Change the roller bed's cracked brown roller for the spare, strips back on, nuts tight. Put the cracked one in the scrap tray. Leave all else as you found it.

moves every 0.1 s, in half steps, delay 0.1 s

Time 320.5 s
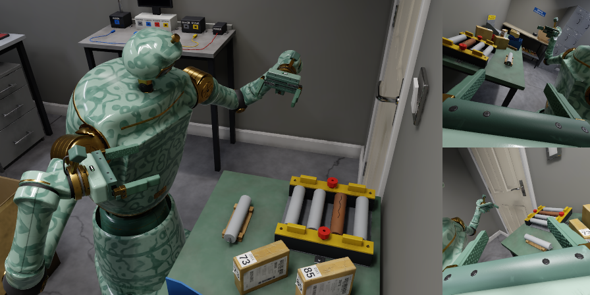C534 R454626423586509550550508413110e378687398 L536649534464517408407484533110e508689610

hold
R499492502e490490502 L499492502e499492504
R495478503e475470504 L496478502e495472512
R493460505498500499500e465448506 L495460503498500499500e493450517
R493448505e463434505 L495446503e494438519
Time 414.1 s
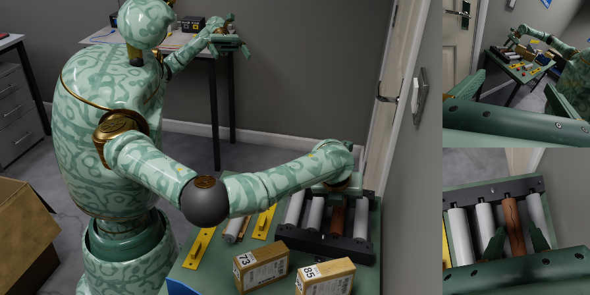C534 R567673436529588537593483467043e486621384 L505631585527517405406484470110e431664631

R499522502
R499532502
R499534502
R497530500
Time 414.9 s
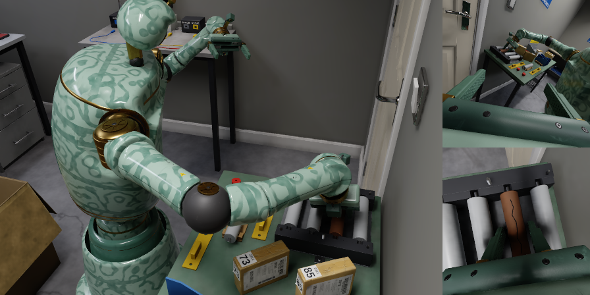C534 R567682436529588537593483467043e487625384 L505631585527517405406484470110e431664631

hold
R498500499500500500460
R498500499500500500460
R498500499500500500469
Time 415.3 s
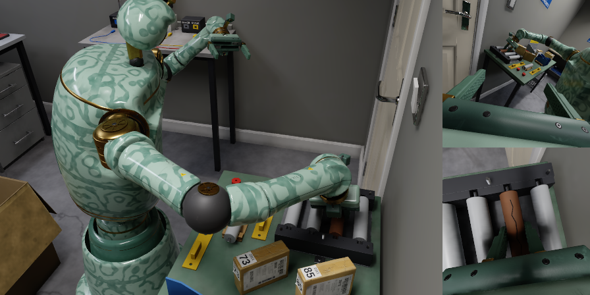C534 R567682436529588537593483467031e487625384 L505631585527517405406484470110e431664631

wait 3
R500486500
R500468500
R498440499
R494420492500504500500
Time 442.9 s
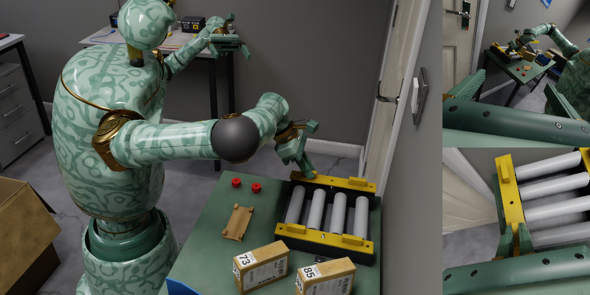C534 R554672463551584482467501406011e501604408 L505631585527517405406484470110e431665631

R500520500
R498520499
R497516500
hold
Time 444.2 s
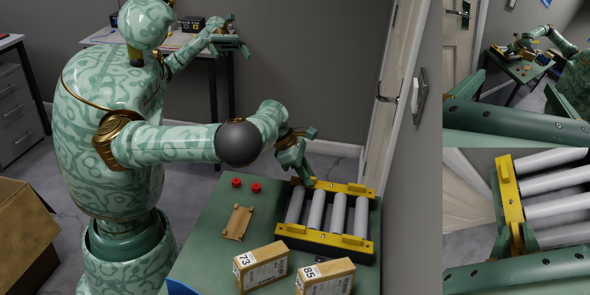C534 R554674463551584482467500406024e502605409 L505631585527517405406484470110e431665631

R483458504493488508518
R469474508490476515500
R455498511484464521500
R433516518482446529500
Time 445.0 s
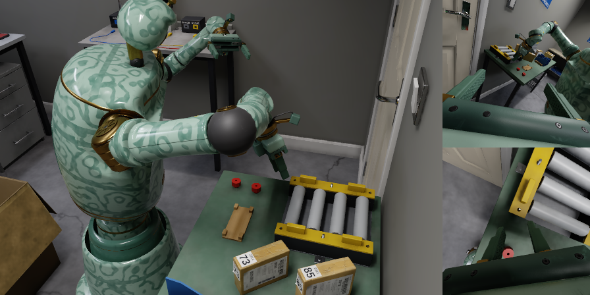C534 R528674470528596491544479413042e499598408 L505631585527517405406484470110e431665631

R391528530493404542500e505504504
R398526528498408536500
R409522524502420531500
R433516518504440522500
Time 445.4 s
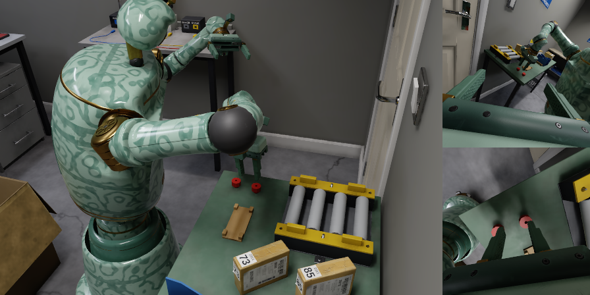C534 R507680476506600499591494459042e500600409 L505631585527517405406484470110e431664631

R461510511504464514500
R479504506502482507500
hold
hold
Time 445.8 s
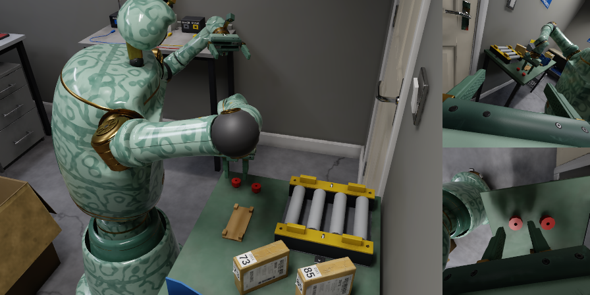C534 R502681477500600500597500476042e501601409 L505631585527517405406484470110e431664631

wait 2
R500500500
R501500498
hold
R500500500
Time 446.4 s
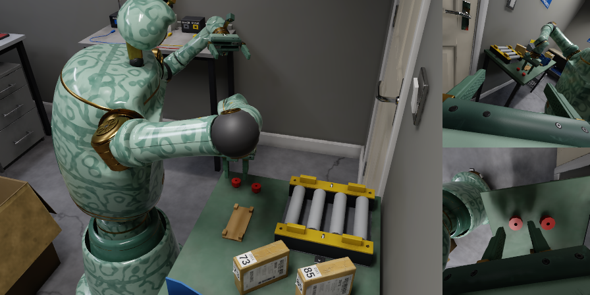C534 R502681477500600500597500475042e501601409 L505631585527517405406484470110e431664631

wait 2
R499512502
R499526502
R499532502
R497528500
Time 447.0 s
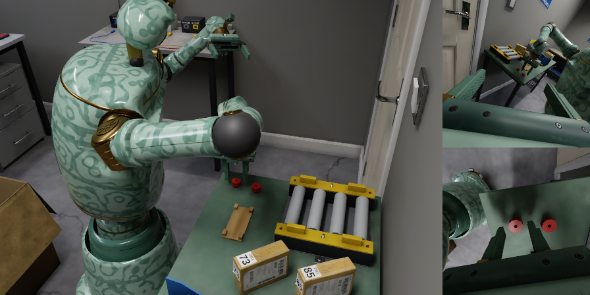C534 R502685477500600500597500475042e502604410 L505631585527517405406484470110e431664631

R498518499
R498512499
hold
hold
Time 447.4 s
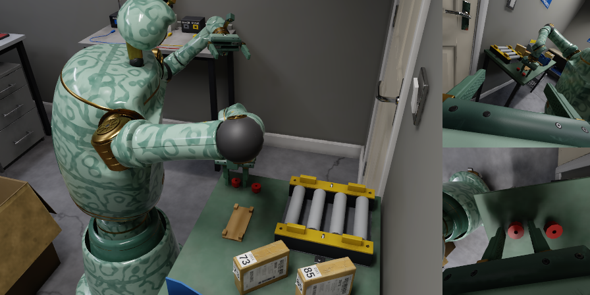C534 R502689477500600500597500475042e503606411 L505631585527517405406484470110e431664631

hold
R500498500500500500460
R500498500500500500460
R499500502500500500469
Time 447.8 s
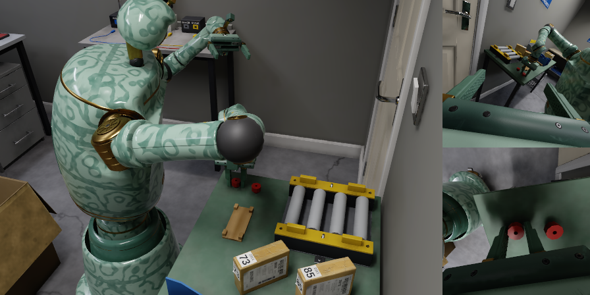C534 R502689477500600500597500475026e503606411 L505631585527517405406484470110e431664631

R497500500
hold
hold
hold
R500482500
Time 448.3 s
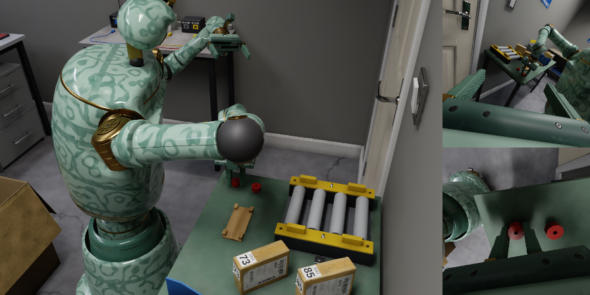C534 R502689477500600500597500475026e503606411 L505631585527517405406484470110e431664631

R504462498500498500500
R517440493500488500500
R533430489500476500500
R554442484500460500500
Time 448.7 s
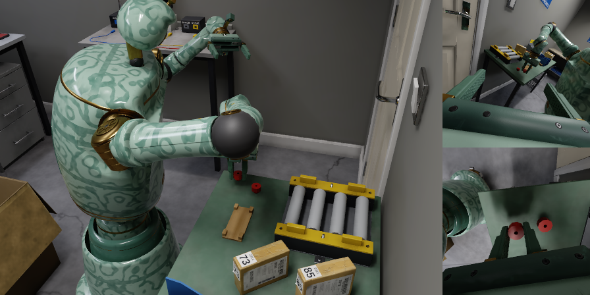C534 R506678476500600501599500484026e500599408 L505631585527517405406484470110e431664631

R575460478500444500500
R595476471500430500500
R604482466500422500500
R611486465498418499500
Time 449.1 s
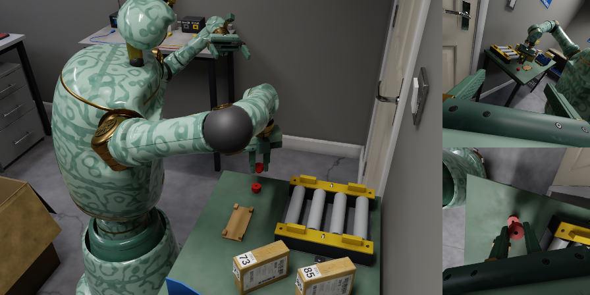C534 R524671471499600501595501530026e498597406 L505631585527517405406484470110e431664631

R613486466500416497500
R611486467500416497500
R611486465500416497500
R607486466498420499500
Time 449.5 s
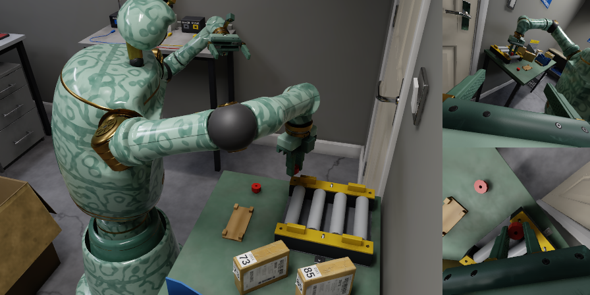C534 R547668464499600501562499578026e501598411 L505631585527517405406484470110e431664631

R601488469498424499500
R582498476500436497500
R561510482500452497500
R533524489498474499500
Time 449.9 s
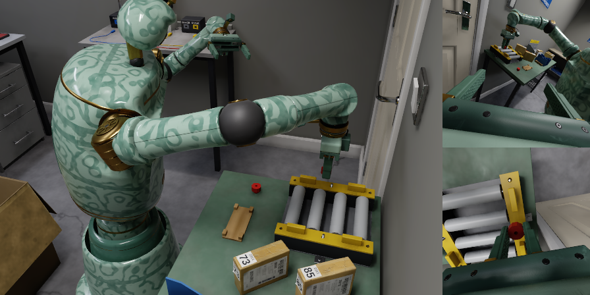C534 R565668459499600502521498598026e505602419 L505631585527517405406484470110e431664631

R514532496498488499500
R503522500
hold
hold
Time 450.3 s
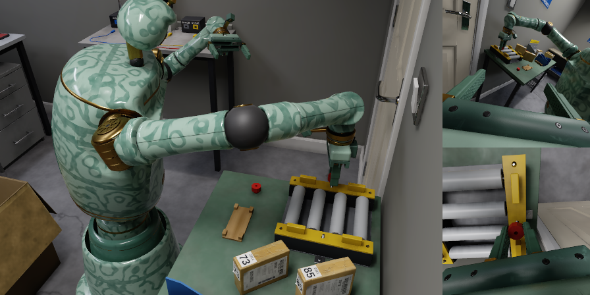C534 R567672459500600501516499599026e507605420 L505631585527517405406484470110e431664631

hold
R498500499
R500502500
R500506503
R500510503
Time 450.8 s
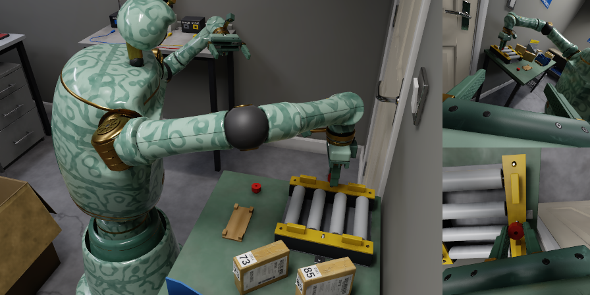C534 R567673459500600501516499599026e507605421 L505631585527517405406484470110e431664631

R500512503500500497500
R499512502
R499512502
R500512500
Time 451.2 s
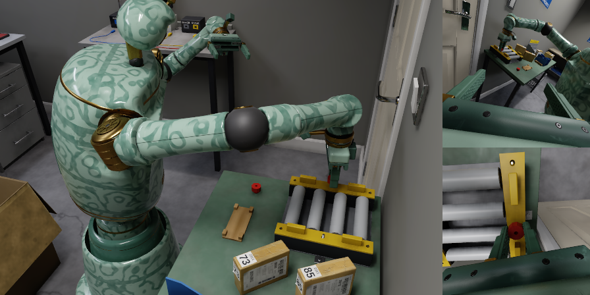C534 R567675459501600501516499599026e507606420 L505631585527517405406484470110e431664631

hold
hold
hold
R500502500500526500500
R500502500500556500500
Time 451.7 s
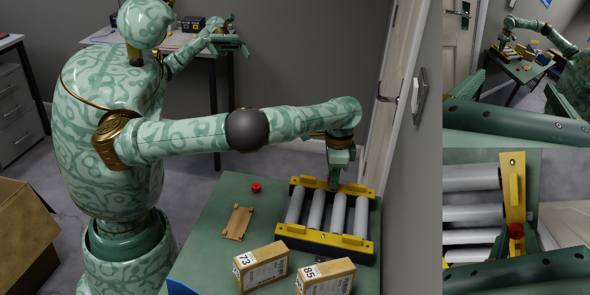C534 R567675459501600501522499598026e507607420 L505631585527517405406484470110e431664631

R500502500500588500500
R500502500501608498500
R499502502501618498500e500494503
R499500502501622498500
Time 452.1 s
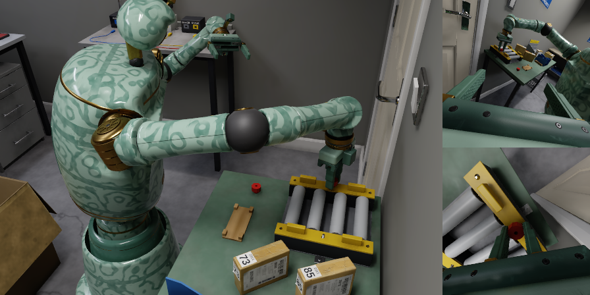C534 R567675459500600500581499558026e507606421 L505631585527517405406484470110e431665631

R500500503501620498500
R500500503501622498500
R502500501501622498500
R502500501501622498500
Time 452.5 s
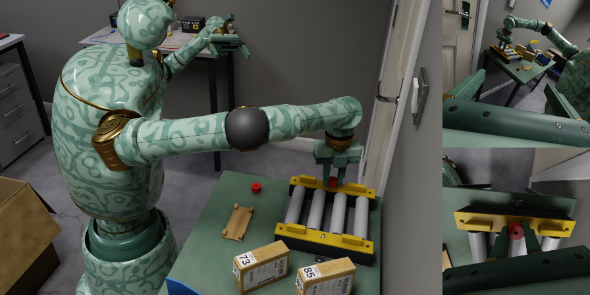C534 R567675459499600500597501476026e507606421 L505631585527517405406484470110e431665631

R503500503501622498500
R503500503500622497500
R503500503500622497500
R504500501500622497500
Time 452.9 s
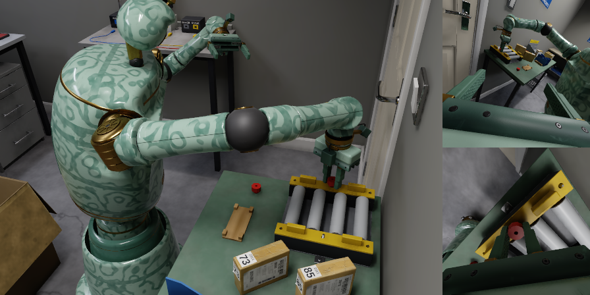C534 R566675459499600501545501410026e507606421 L505631585527517405406484470110e431665631

R504500501500622497500
R504500501500620497500
R504500501500620497500
R504500498498622499500e499496502
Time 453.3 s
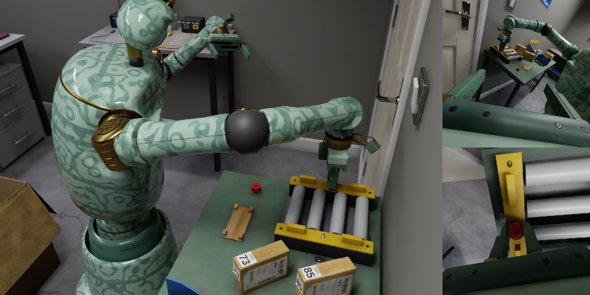C534 R566675459499600502460502408026e507607420 L505631585527517405406484470110e431665631

R504500498498622499500
R504500498498622499500
R504500498498620499500
R504500498498622499500
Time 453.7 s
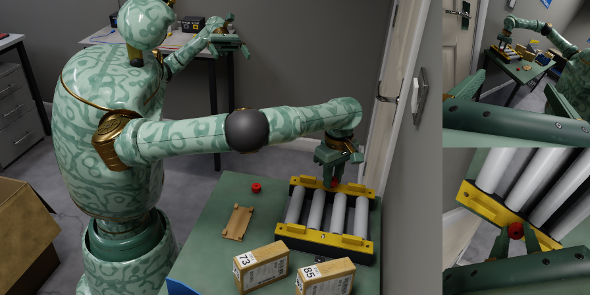C534 R567675459500600502404501471026e507607420 L505631585527517405406484470110e431665631

R503500497500624500500
R503500497500622500500
R501500498500622500500
R501500498500618500500e502496507
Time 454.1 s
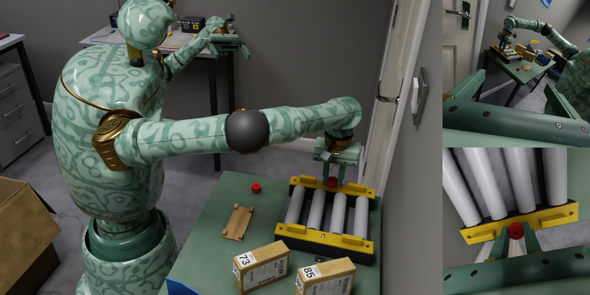C534 R567675459501600501416500555026e507607420 L505631585527517405406484470110e431665631

R501500498500600500500
R501500498500576500511
R500500500500542500500
R498500499500516500500
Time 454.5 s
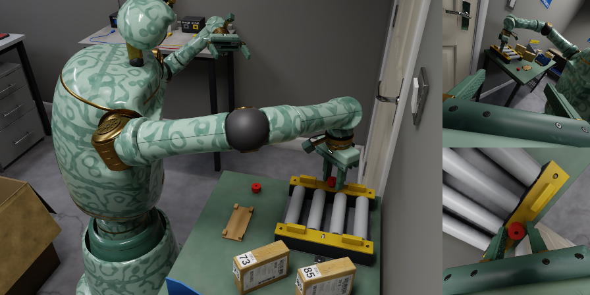C534 R567676459501600501458500591037e507606421 L505631585527517405406484470110e431664631

R497498500
R498498499500496500500
R500498500500472500500
R500498500500446500500
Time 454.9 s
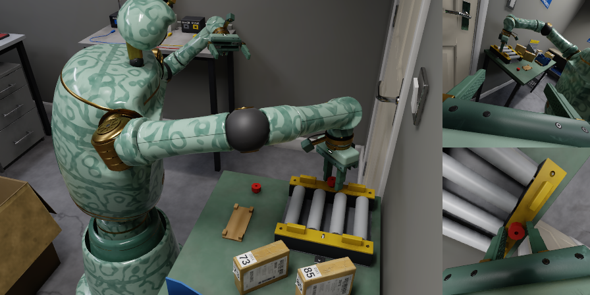C534 R567676459501600501452500588037e507606421 L505631585527517405406484470110e431664631

R497498500500416500500
R497500500500394500500
R500500500499382502500
R500500500499378502500
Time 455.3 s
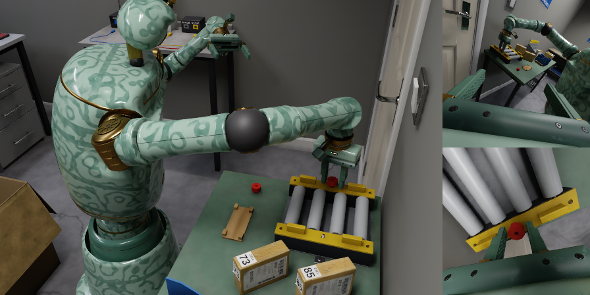C534 R567676459501600501407500536037e507607420 L505631585527517405406484470110e431664631

R498498499500378500500
R498498499500378500500
R498498499500378500500
R499500502500380500500
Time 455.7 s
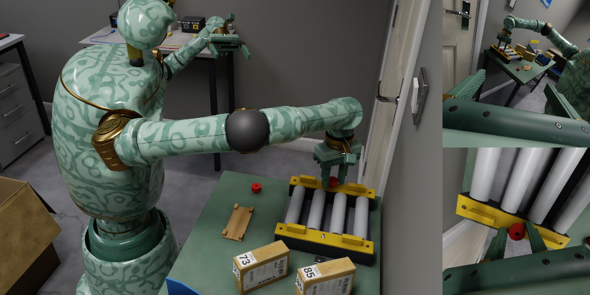C534 R567676459500600501413501451037e507607420 L505631585527517405406484470110e431664631

R500498500500382500500
R500498500498382499500
R500498500498380499500
R498498499500380500500
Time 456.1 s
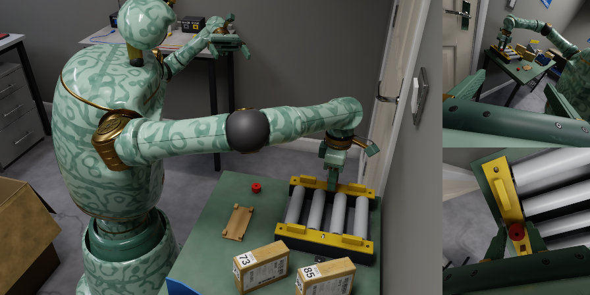C534 R567675459500600501480501402037e507607421 L505631585527517405406484470110e431664631

R498498499500380500500
R498500499500378500500
R499500502500378500500
R499500502500380500500
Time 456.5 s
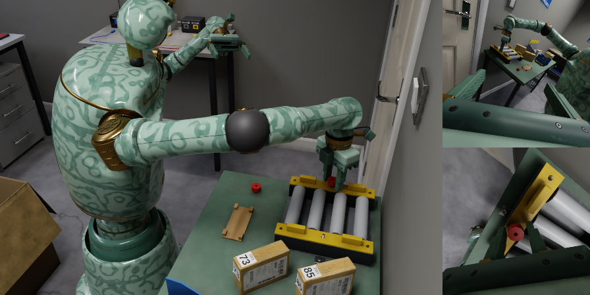C534 R567676459500600501562501422037e507607420 L505631585527517405406484470110e431664631

R500498500500380500500
R498498499500380500500
R498498499500380500500
R500498500498380499500
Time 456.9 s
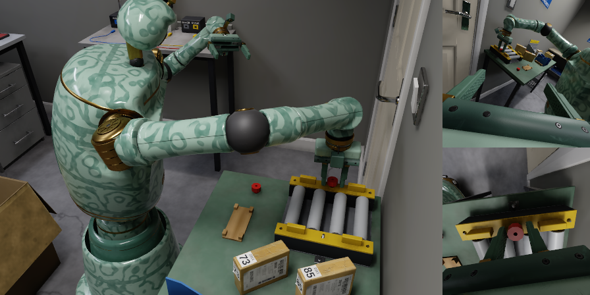C534 R567676459500600501600500498037e507607420 L505631585527517405406484470110e431664631

R500498500498380499500
R499500502499380502500
R498500499499380502500
R498500499500384500500
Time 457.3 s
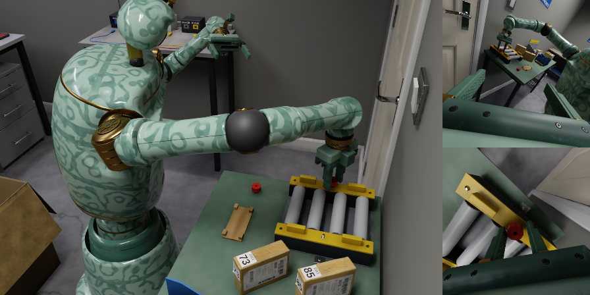C534 R567676459500600501567499575037e507607420 L505631585527517405406484470110e431664631

R498498499500402500500
R499498502500426500463
R499498502500458500500
hold
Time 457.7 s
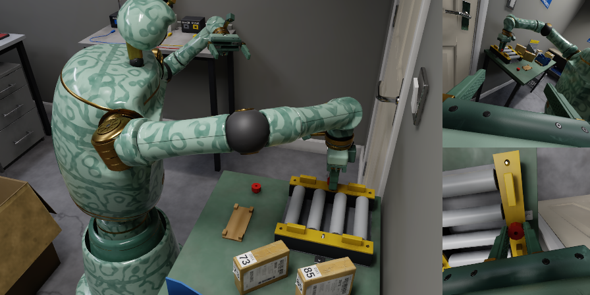C534 R567676459501600501518499598026e507607420 L505631585527517405406484470110e431664631

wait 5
R499498502
hold
hold
R499498502500526500500
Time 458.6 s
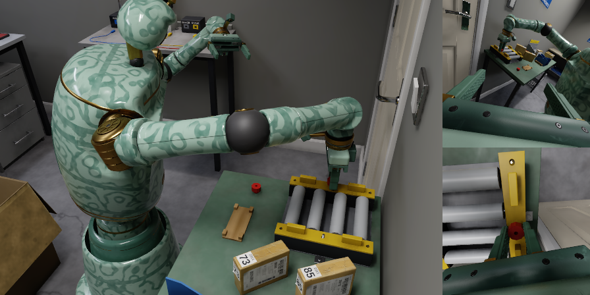C534 R567676459501600501517499599026e507607420 L505631585527517405406484470110e431664631

R499496502500556500500e499492504
R499496502500588500500
R499496502500608500500
R499498502500618500500
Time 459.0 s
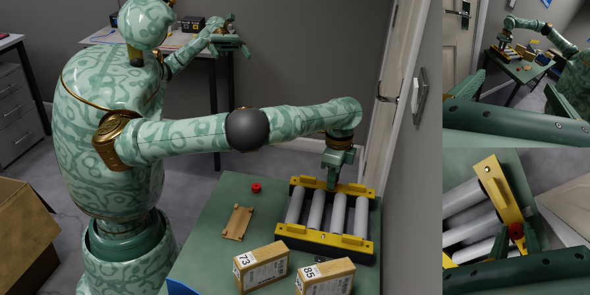C534 R567676459500600501567499574026e507606421 L505631584527517405406484470110e431665631

R499498502500622500500
R500498503501620498500
R500498503501622498500
R500498503501622498500
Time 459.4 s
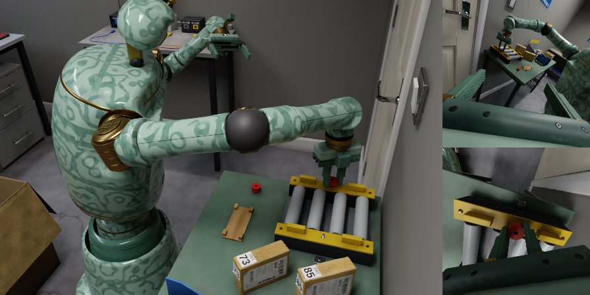C534 R567676459500600501600500497026e507606420 L505631584527517405406484470110e431665631

R500498503501622498500
R502498504501620498500
R502498504501620498500e502498504
R502498504501620498500
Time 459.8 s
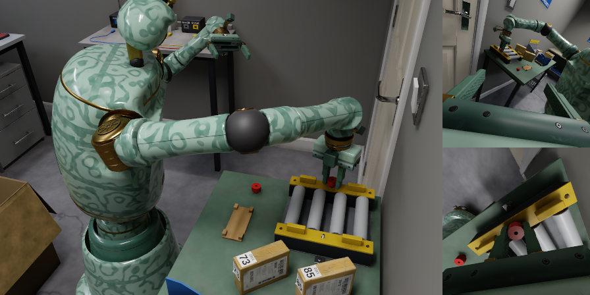C534 R566676459499600501562501422026e507607421 L505631584527517405406484470110e431665631

R503498503501620498500
R503498503500622497500
R503498503500622497500
R503498503500620497500
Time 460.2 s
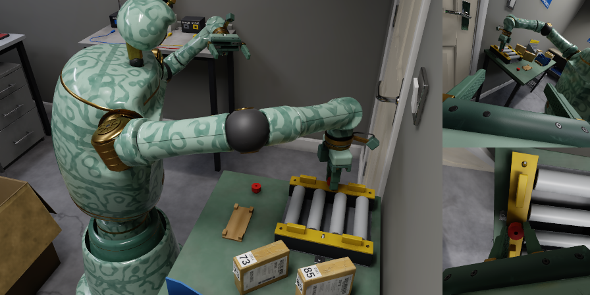C534 R566676459500600501480501402026e507607420 L505631585527517405406484470110e431665631

R504498501500620497500
R503498500501622498500e500494503
R503498500501620498500
R503498500498622499500
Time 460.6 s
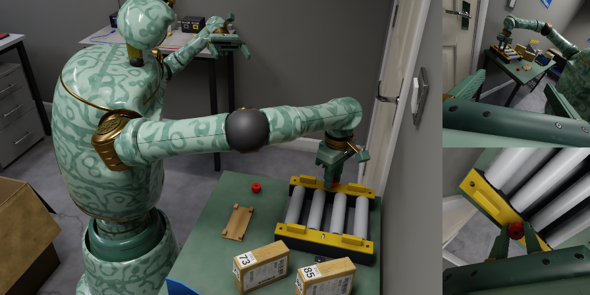C534 R567676459500600502412501452026e507606421 L505631585527517405406484470110e431664631

R503498500500620500500
R503498500501622498500
R500498500500622497500
R500498500501622498500
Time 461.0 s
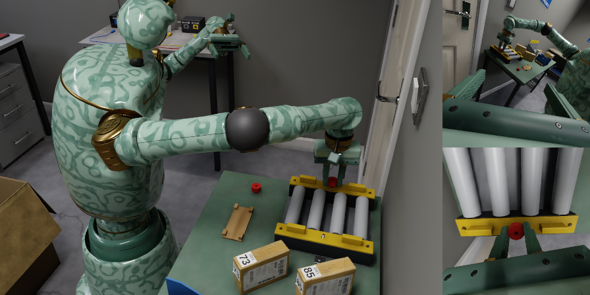C534 R567676459500600501407500536026e507606421 L505631585527517405406484470110e431664631

R500498500501616498500
R500498500500598500500
R500498500500574500511
R500498500500542500500
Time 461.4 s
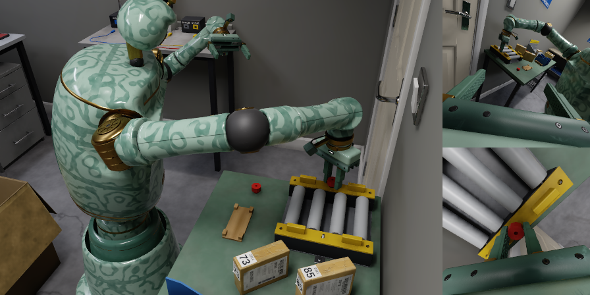C534 R567676459500600501453499588037e507607421 L505631585527517405406484470110e431664631

hold
hold
R498498499500496500500
R497498500500474500500
